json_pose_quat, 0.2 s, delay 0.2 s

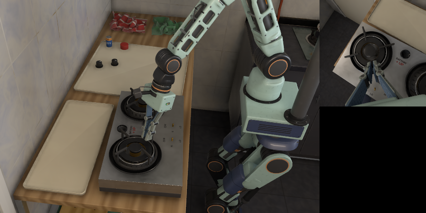R 441 273 956, 18 20 -96, 76 -65 0, 5. Base. Camera 312 1141 1785, 8 -78 -62, -99 -14 5
{"arm": {"position": [0.441, 0.273, 0.956], "rotation": [0.056, -0.900, -0.414, -0.123], "gripper": 0.005}, "base": [0.000, 0.000, 0.000]}

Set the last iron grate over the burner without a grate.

{"arm": {"position": [0.441, 0.273, 0.947], "rotation": [0.057, -0.900, -0.414, -0.125], "gripper": 0.000}}
